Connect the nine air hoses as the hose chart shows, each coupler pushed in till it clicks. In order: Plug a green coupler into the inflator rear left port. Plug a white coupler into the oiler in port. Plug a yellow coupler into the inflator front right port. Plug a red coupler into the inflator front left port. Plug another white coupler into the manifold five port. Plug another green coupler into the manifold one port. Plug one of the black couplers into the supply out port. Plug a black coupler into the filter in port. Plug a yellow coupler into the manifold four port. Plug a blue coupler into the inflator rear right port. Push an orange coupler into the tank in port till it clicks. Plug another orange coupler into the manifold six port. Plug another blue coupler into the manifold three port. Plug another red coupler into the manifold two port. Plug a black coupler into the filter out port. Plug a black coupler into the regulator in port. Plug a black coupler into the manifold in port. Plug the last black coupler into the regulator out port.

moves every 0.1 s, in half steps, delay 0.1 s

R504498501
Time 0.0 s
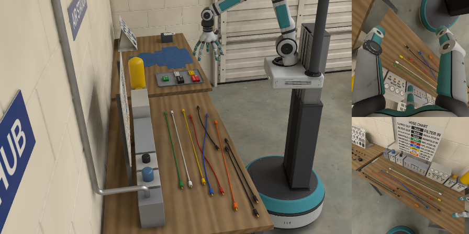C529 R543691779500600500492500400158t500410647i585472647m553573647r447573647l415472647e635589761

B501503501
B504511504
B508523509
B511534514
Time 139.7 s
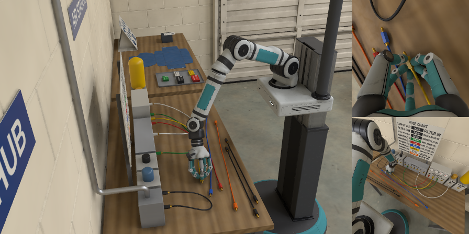C529 R517774586507587452488549587020t500478644i514495642m510513643r490513643l487496642e565635643

R499496506479500499500m497497499l502501500
Rt500502500i498501500r503497499
Rl502501499
Rt500502499i497501499m496497498r504497498l503501499
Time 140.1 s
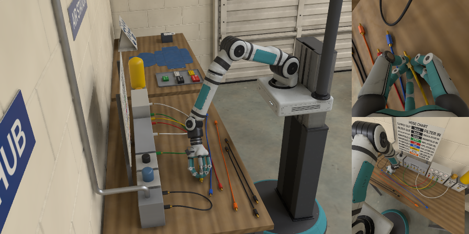C529 R517774586508581441489559580017t500481644i514495643m510512643r490511643l488496643e562637647

hold
R500496502t500503499i495502498m495495497r505495497l505502498
R500494502t500511495i484506490m488486489r512486489l516506490
R502492502t500520488i473509478m481476477r519476477l527509478
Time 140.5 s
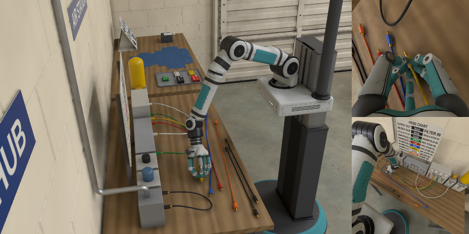C529 R517774586508581441489559580015t500483643i513495643m510511643r490511643l488496643e562637647

R502484502t500521486i470510474m479474473r521474473l530511473
R502474502i470510474l530511473
R501458506504504501500
R500446510509508504500
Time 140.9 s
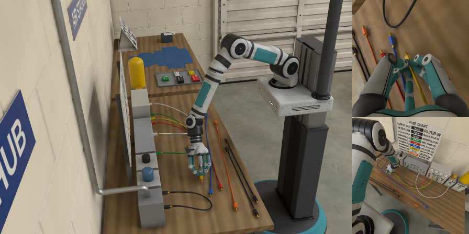C529 R517770586507581442489559580007t500489641i511495642m509507642r491507642l490496642e563635648

R495440524516518507500i470511473
R491444543523528509500
R486458563525536511500
R481472578525542513500
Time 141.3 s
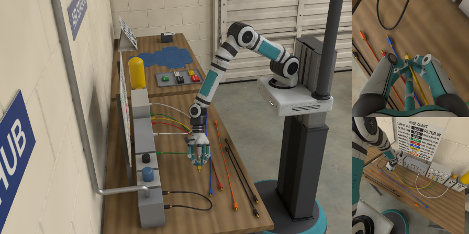C529 R516760591497587450498550587007t500489641i511495643m509507642r491507642l490496643e571622650

R477486587524548515500
R476494592521550518500
R477500596517550519500
R477500598513548522500
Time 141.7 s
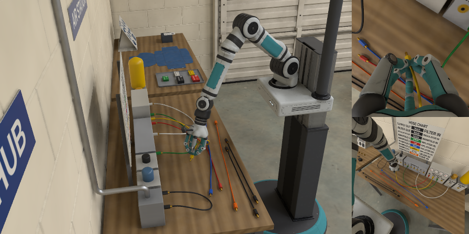C529 R509756612471592473527535590006t500489641i511495643m509507642r491507642l490495643e577614654

R478502600512548524500
R478504601510548526500
R477504604506548527500
R477502604501548531500
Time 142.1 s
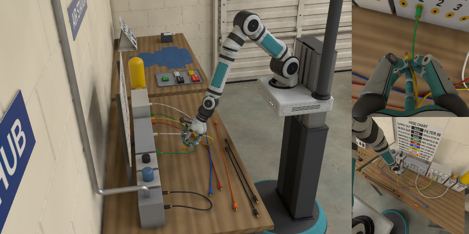C529 R503756633449586493551536578006t500489641i511495643m509507642r491507642l490495643e578611656

R472504601495546534500
R469506597492542535500
R457514588486538536500
R443522573480534537500
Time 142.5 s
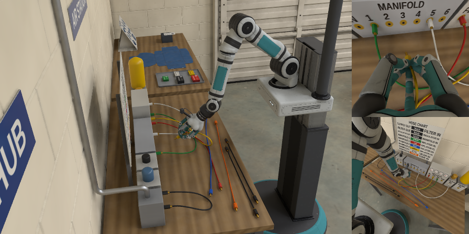C529 R496756654431572509563553557006t500489641i511495643m509507642r491507642l490495643e573615660

R435528548479524534500
R436530525482516529500
R445528509490508519500
R457522502495502507500
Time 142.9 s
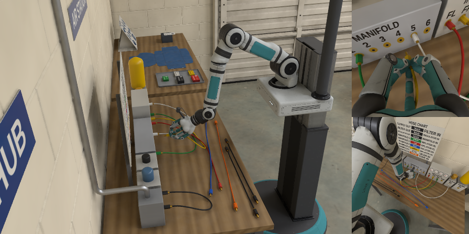C529 R481762662418556512556573538006t500489641i511495643m509507642r491507642l490495643e562627663

R471514500
R484506500
R494504501
R498500502
